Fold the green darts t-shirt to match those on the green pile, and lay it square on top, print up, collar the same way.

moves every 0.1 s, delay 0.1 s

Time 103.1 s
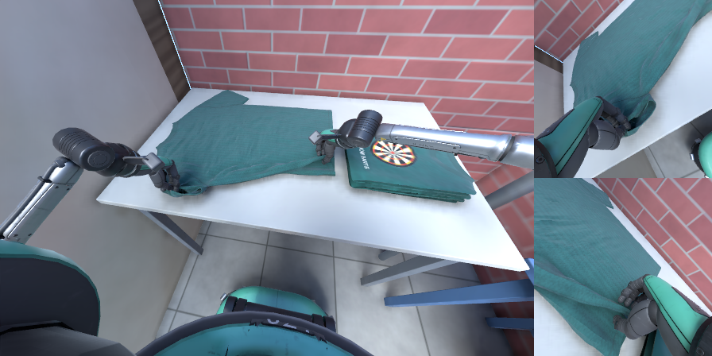C552 R544610356500600500487500599022t515531623i521566625m504568625r487569622l472570609e603535271 L430600319497598479483479404000t513445618i523445625m504440627r488450622l472449609e386572236 E510545

Rt500506499i500496500m500497500r500493500l500494500
R500499500t499491503i500504501m500501501r500496500l500496500
Rt500502500i500498500m500499500r500495500l501495500
Rt501508498i500495499m500497499r500496500l501496500
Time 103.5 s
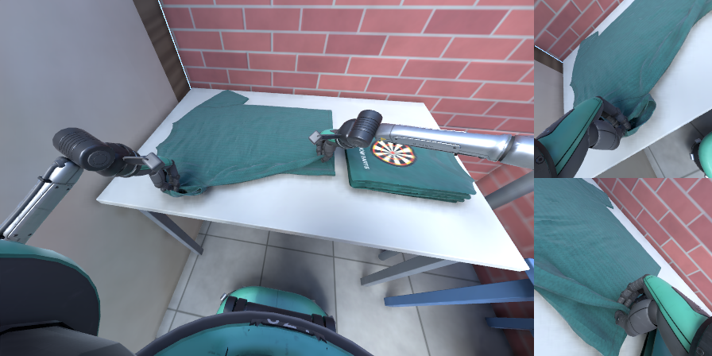C552 R544610356500600500487500599016t516534623i521564625m504566625r487564622l472566609e603535271 L430600319497598479483479404000t513445618i523445625m504440627r488450622l472449609e386572236 E510545

Rt502517494i500490497m500494498l500497500
Rt502517494i499490497m500494498r500497500l500498500
Rt502520491i499488496m501493498r500498500l500498500
Rt502518492r500498500l500498500
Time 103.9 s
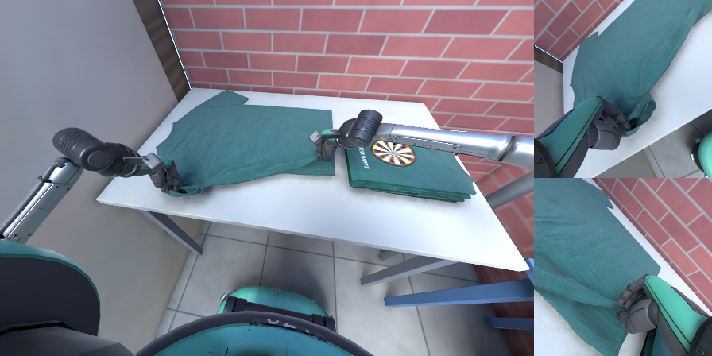C552 R544610356500600500487500599000t517545620i521558624m504560623r487560622l472562609e603535271 L430600319497598479483479404000t513445618i523445625m504440627r488450622l472449609e386572236 E510545

Rt503526485i499482493m500493498r500497500l500497500
Rt503525486m500493498l500497500
Rt504528482i500479491m500491497r500497500
Rt505529482i501478491l500498500
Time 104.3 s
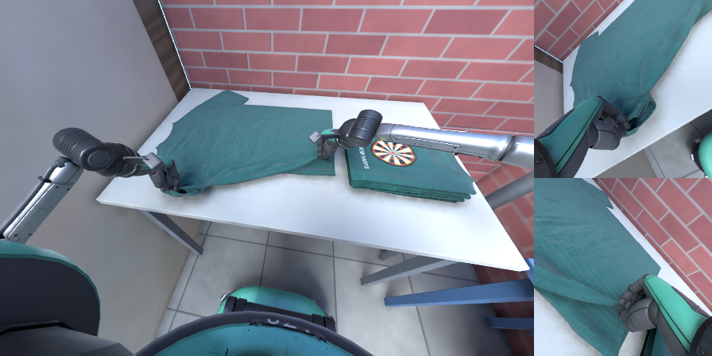C552 R544610356500600500487500599000t515546621i518559624m504558623r487557622l472558609e603535271 L430600319497598479483479404000t513445618i523445625m504440627r488450622l472449609e386572236 E510545

Rt506530481i502477490m501491496r500498500l500498500
Rt505530481m501490496r500498500l500498500
Rt504530481i496477489l500498500
hold
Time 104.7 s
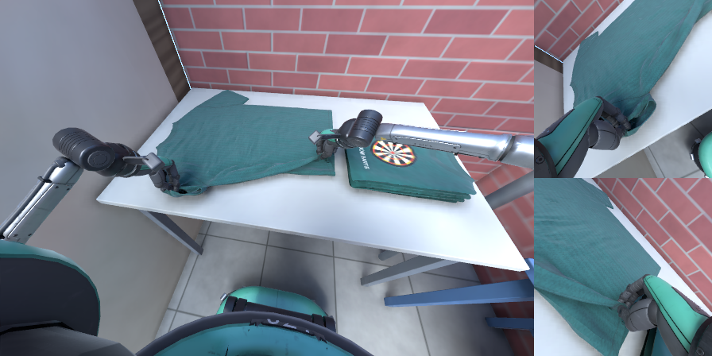C552 R544610356500600500487500599000t514548620i519559625m505558624r487554622l472556609e603535271 L430600319497598479483479404000t513445618i523445625m504440627r488450622l472449609e386572236 E510545

Rm500489495
Ri497476489r500499500
hold
Rm501488495l500499500
Rt506529481
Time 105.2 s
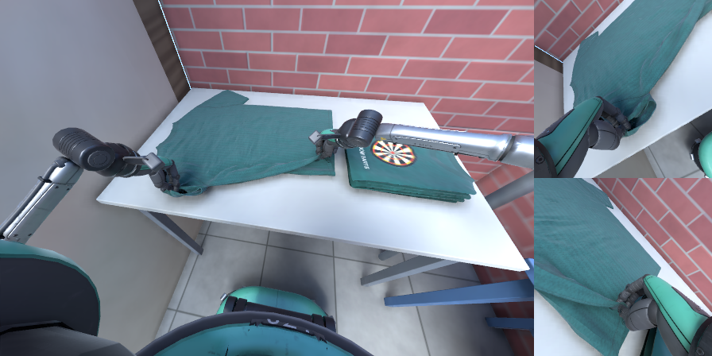C552 R544610356500600500487500599000t515549620i524557625m504557624r487553622l472554609e603535271 L430600319497598479483479404000t513445618i523445625m504440627r488450622l472449609e386572236 E510545

Rr500499500
Ri495477489
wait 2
R500496497500501500500t506530481
R499492494499502500500
R499488492499503500500i495476489 L499500499
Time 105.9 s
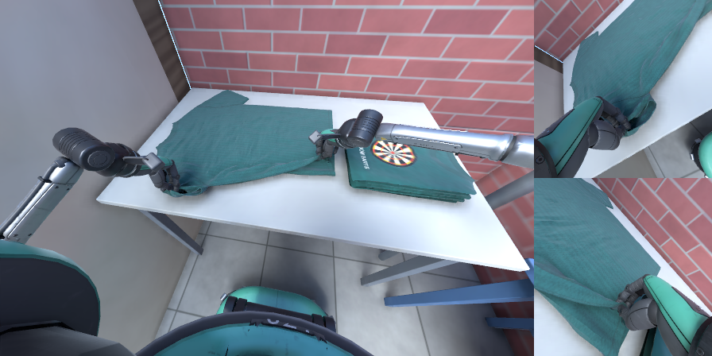C552 R544608355500600500488500599000t515549620i524557625m504558625r487552622l472554609e604534271 L430600319497598479483479404000t513445618i523445625m504440627r488450622l472449609e386572236 E510545

R499487491498504500500m500487494l500499500
R499487489498504500500t506530480r500499500
R498487488498505500500t506531480i496475488 L500500500
R499487487498505500500 L500500500499500501500
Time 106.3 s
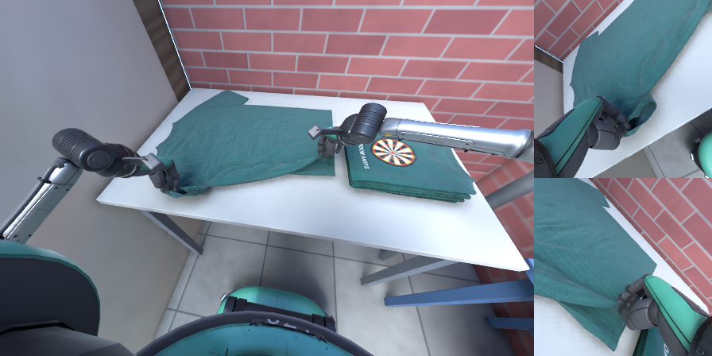C552 R544603350500600497494503600000t514549620i523557626m503557625r487551622l472553609e606532270 L430600318497598479483479404000t513445618i523445625m504440627r488450622l472449609e386572236 E510545

R499487485498505500500 L499500500
R498489483497505500500 L499500500
R497491482497505500500
R498494480496506500500 L500501499499500500500
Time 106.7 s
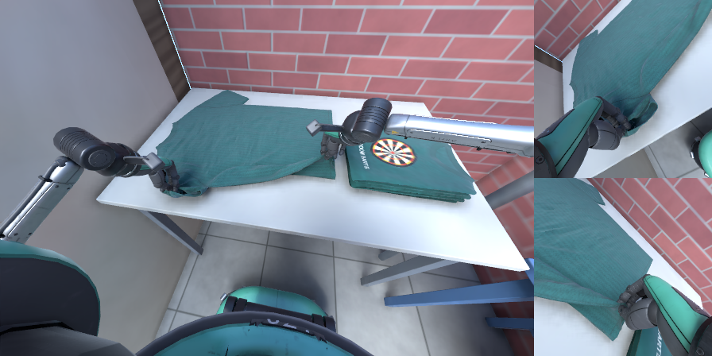C552 R543599344500600494501506600000t513549620i521558626m503557625r487551622l472553609e607530268 L430601319496598478483478404000t513445618i523445625m504440627r488450622l472449609e386572236 E510545

R498497479496506500500
R497500479496506500500
R497502479496505500500e502496498 L499500500499500500500
R497503479495505501500
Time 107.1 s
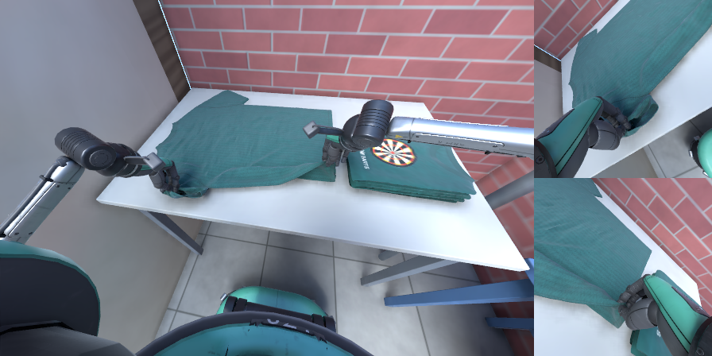C552 R542598335499599489509511599000t514549620i521558626m503557625r487551622l472553609e609529266 L430601318496597477483477404000t513445618i523445625m504440627r488450622l472449609e385572237 E510545

R498504480496504501500 L499500499
R498506481496503500500 L500500499
R498507482497502500500 L500500499499500500500
R498507484497502500500
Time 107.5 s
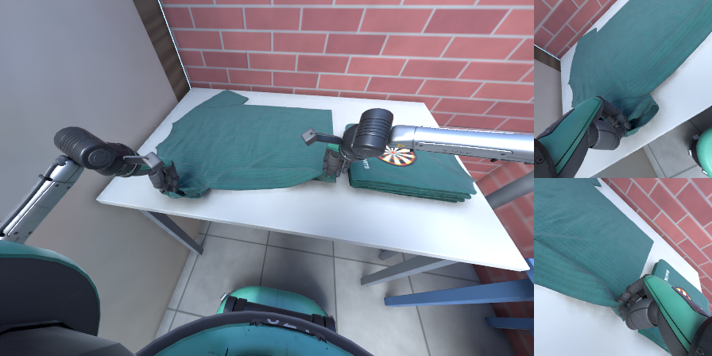C552 R541600327498599484513516598000t514549620i521558626m503557625r487551622l472553609e610529265 L430601318496597476483476404000t513445618i523445625m504440627r488450622l472449609e385572237 E510545

R498507486497502500500 L499500500
R498507488497502500500 L499501500
R498506489
R499505490498501501500 L500500499499500501500
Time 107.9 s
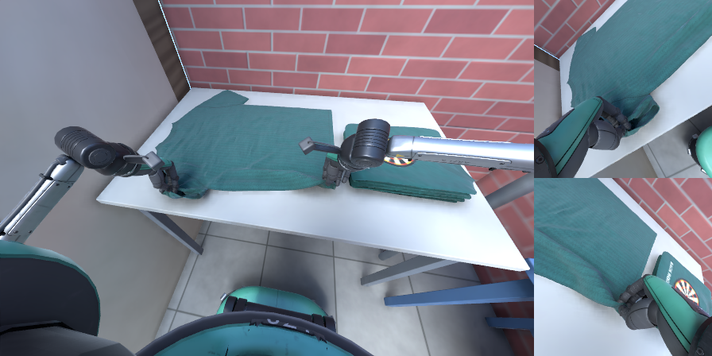C552 R540603322497598481516519597000t514549620i521558626m503557625r487551622l472553609e610530265 L429601318496597476483475405000t513445618i523445625m504440627r488450622l472449609e385572237 E510545

R499505491498501501500 L500500499
R499503493 L499500498
R499501494 L499500497499500500500
R499499494499500500500 L499500496498500500500
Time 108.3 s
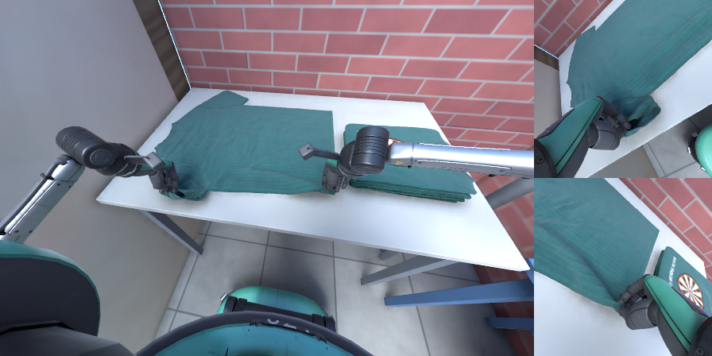C552 R540605319496598479517521596000t514549620i521558626m503557625r487551622l472553609e611531264 L429601317495597475483474405000t513445618i523445625m504440627r488450622l472449609e385571237 E510545

R499500493 L499500495497500500500
R499500493499500500500 L498500495
R499500492499500500500 L498500494498500501500
R499500491498500500500 L499501493497500501500
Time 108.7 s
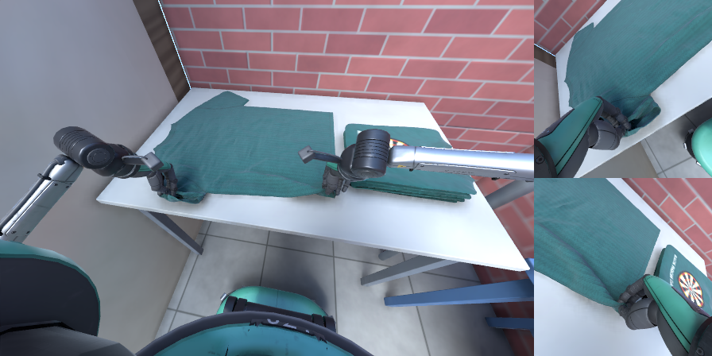C552 R539605316496597478517522596000t514549620i521558626m503557625r487551622l472553609e611531263 L428602315495596472483471406000t513445618i523445625m504440627r488450622l472449609e385571236 E510545

R499500490 L499500493497500501500
R499500490498500500500 L498500493497500500500
R498500490 L498500493497500500500
R498500490498500501500 L498501492496500501500
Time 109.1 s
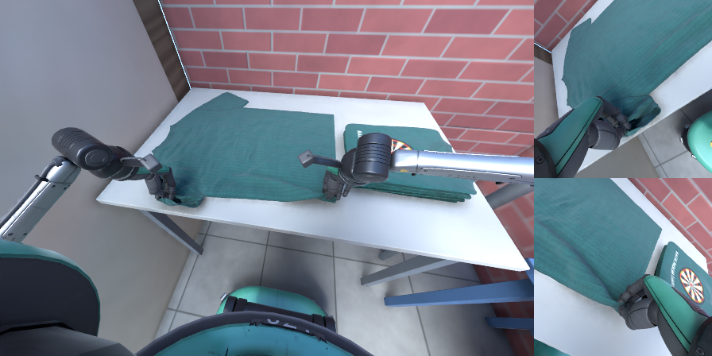C552 R539605312496597476517525595000t514549620i521558626m503557625r487551622l472553609e612531262 L428602312494594468483467407000t513445618i523445625m504439627r488450622l472449609e385571235 E510545

R498500490 L498501492496500501500
R499500489498500500500 L498501492496500501500
R498500489 L498500492496500500500
R498500489498500500500 L498500492497500501500
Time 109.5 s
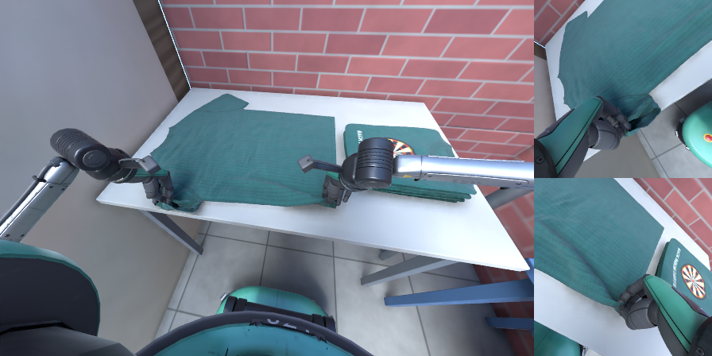C552 R538605308495596474517527595000t514549620i521558626m503557625r487551622l472553609e613531261 L427602309493592462484462409000t513445618i523445625m504439627r488450622l472449609e384570235 E510545

R498500489 L498500493497500501500
R499500490498500501500 L498501493497500501500
R499500491 L498501493496500500500
R499500491 L499501493497500500500
